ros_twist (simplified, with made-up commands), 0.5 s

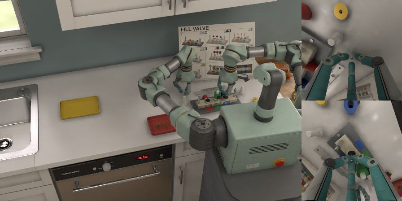R 467 -37 78, 0 0 -100, -45 89 0, 3, tips 0 -9 146, 8 4 146, -8 4 146. L 558 154 36, 0 0 -100, 32 95 0, 17, tips 0 17 147, 14 -8 147, -14 -8 146. Base. Camera -814 535 1312, 72 -10 -69, -16 -99 -2

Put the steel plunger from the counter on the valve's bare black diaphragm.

right_twist: {linear: {x: 0.001, y: -0.001, z: -0.003}, angular: {x: 0.00, y: 0.00, z: 0.00}}
right_gripper: {position: 0.000}
right_thumb: {thumb_x: 0.000, thumb_y: 0.000, thumb_z: 0.000}
right_index: {index_x: 0.000, index_y: 0.000, index_z: 0.000}
right_middle: {middle_x: 0.000, middle_y: 0.000, middle_z: 0.000}
left_twist: {linear: {x: 0.000, y: 0.000, z: -0.005}, angular: {x: 0.00, y: 0.00, z: 0.00}}
left_gripper: {position: 0.018}
left_thumb: {thumb_x: 0.000, thumb_y: 0.000, thumb_z: 0.000}
left_index: {index_x: 0.000, index_y: 0.000, index_z: 0.000}
left_middle: {middle_x: 0.000, middle_y: 0.000, middle_z: 0.000}
cmd_vel: {linear: {x: 0.000, y: 0.000}, angular: {z: 0.000}}
